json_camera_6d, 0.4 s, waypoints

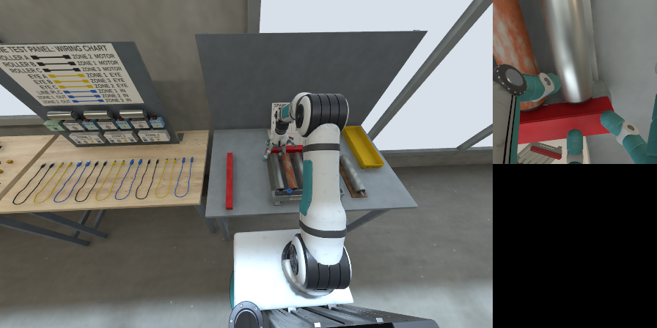R 180 -84 990, -1 60 80, -49 -70 52, 55, tips 0 -36 147, 112 -37 130, 21 29 147, -21 29 147, -112 -36 129. Base. Camera 886, 0 -60 -80
{"arm": {"position": [0.180, -0.084, 0.990], "rotation": [-0.872, 0.387, -0.299, -0.489, -0.697, 0.524], "gripper": 0.055, "thumb": [0.000, -0.036, 0.147], "index": [0.112, -0.037, 0.130], "middle": [0.021, 0.029, 0.147], "ring": [-0.021, 0.029, 0.147], "little": [-0.112, -0.036, 0.129]}, "base": [0.000, 0.000, 0.000]}

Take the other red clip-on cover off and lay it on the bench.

{"arm": {"position": [0.313, -0.123, 1.033], "rotation": [-0.998, 0.045, -0.034, -0.056, -0.800, 0.598], "gripper": 0.056, "thumb": [0.000, -0.036, 0.146], "index": [0.114, -0.037, 0.128], "middle": [0.021, 0.029, 0.147], "ring": [-0.021, 0.029, 0.146], "little": [-0.113, -0.036, 0.129]}, "base": [0.000, 0.000, 0.000]}
